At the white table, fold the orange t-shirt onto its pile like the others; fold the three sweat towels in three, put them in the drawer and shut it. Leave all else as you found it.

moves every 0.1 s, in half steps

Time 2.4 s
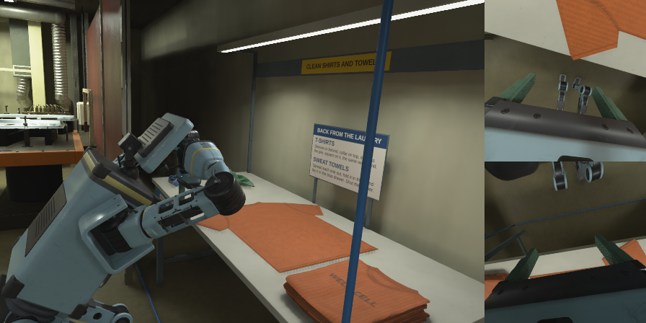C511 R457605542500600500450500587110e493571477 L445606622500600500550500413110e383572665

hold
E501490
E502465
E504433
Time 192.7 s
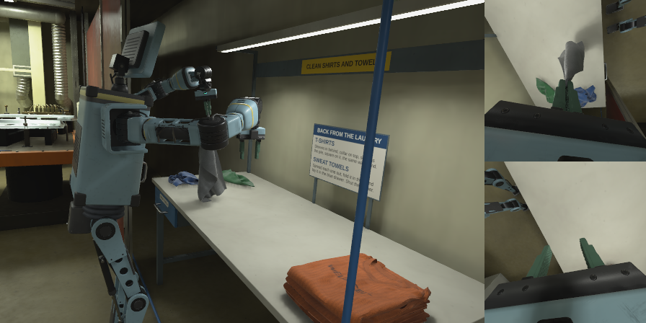C511 R512568595500600500594500534055e478535529 L458530702515598509401515501003e383502728

hold
hold
hold
hold
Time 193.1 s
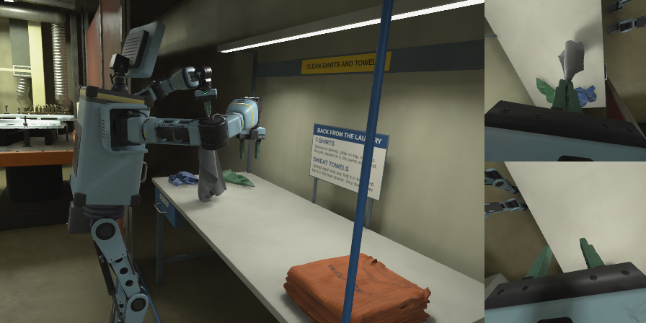C511 R512568595500600500594500534055e478534529 L458530702515598509401515501003e383502728

hold
hold
hold
hold
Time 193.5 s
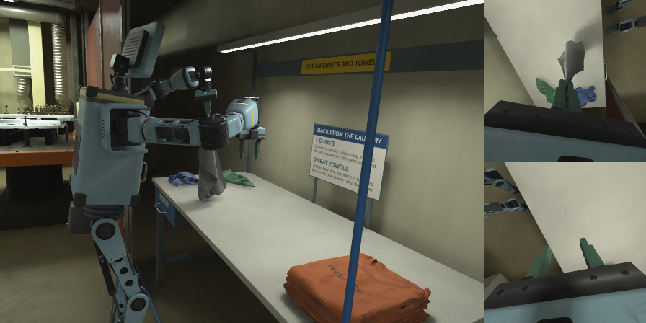C511 R512568595500600500594500534055e478534529 L458530702515598509401515501003e383502728

hold
hold
hold
hold
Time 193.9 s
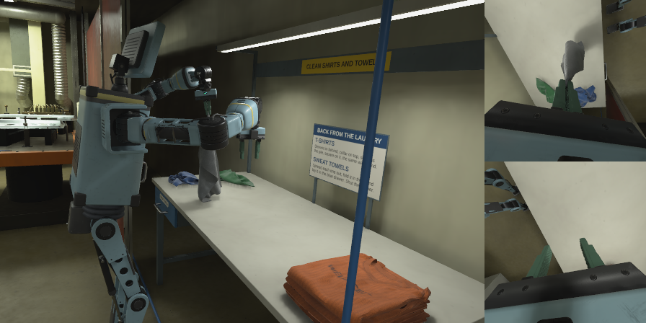C511 R512568595500600500594500534055e478534529 L458530702515598509401515501003e383502728

hold
hold
hold
hold
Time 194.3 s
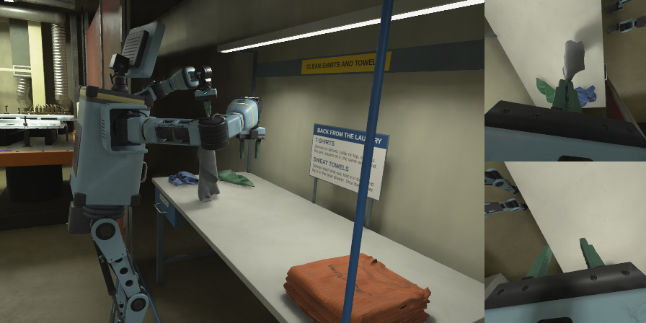C511 R512568595500600500594500534055e478534529 L458530702515598509401515501003e383502728

hold
hold
hold
hold
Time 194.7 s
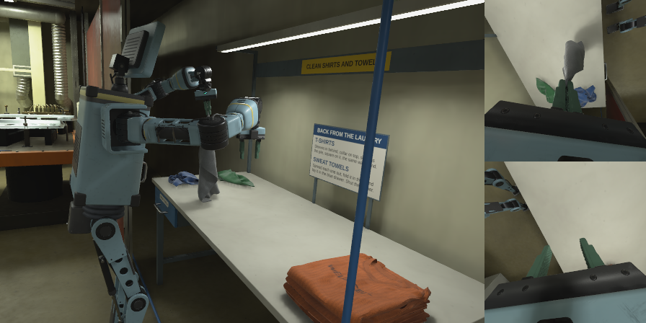C511 R512568595500600500594500534055e478534529 L458530702515598509401515501003e383502728

hold
E501512
E503538
E506571
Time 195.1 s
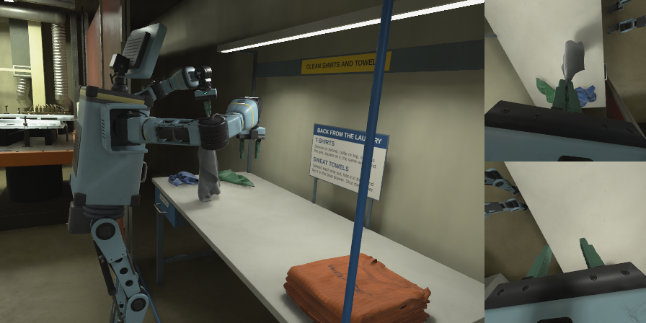C511 R512568595500600500594500534055e478534529 L458530702515598509401515501003e383502728

E509596
E510603
E508588
E505557
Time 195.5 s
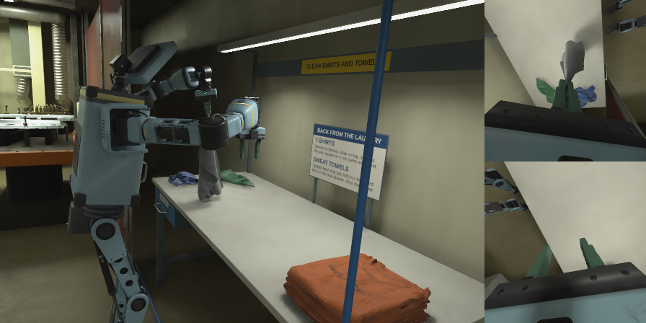C511 R512568595500600500594500534055e478534529 L458530702515598509401515501003e383502728

hold
hold
hold
hold
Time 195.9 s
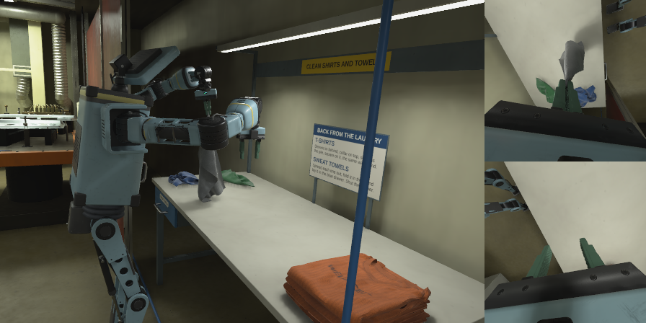C511 R512568595500600500594500534055e478534529 L458530702515598509401515501003e383502728

hold
hold
R488500516507506501500 L504492504499492499500
R476500532513512501500 L510482507498484496500
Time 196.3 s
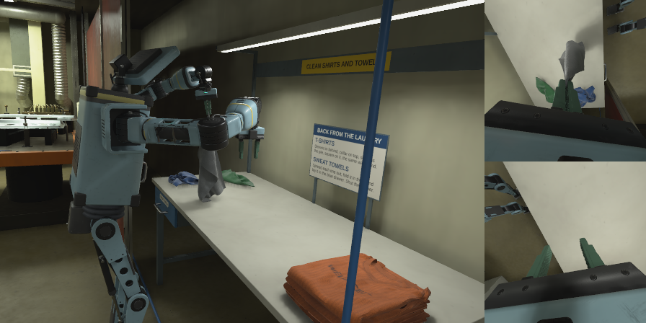C511 R511568596500600502595499532055e478535529 L458530702515598509401515499003e383502728

R470500543516514501500 L515476508497480495500
R467500546518516500500 L515474508498480493500
R466500550520518502500 L516474509498478493500
R463500553521518503500 L516472509498476493500
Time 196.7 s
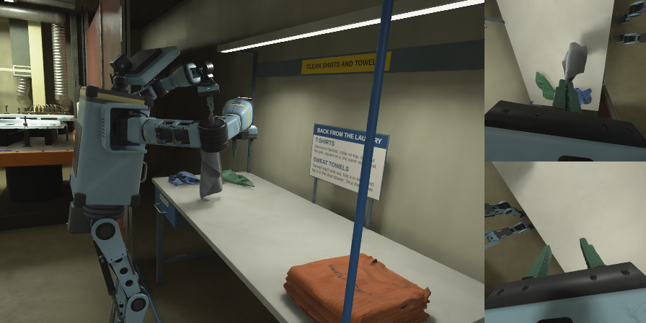C511 R504568607501599517598496519055e478536529 L462524704519598510404520481003e384499725

R461500556524518503500 L518472510497474495500
R459500558526520501500 L518472510498474493500
R458498559526522501500 L516474512497472492500
R455496559526522501500 L515476510497472492500
